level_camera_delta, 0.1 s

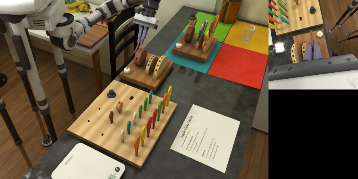R 40 651 1038, -26 84 -47, -88 0 48, 5. Base. Camera 844, 1 68 73, 100 -2 0

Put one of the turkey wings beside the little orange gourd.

R526509548493500505495 B500500500
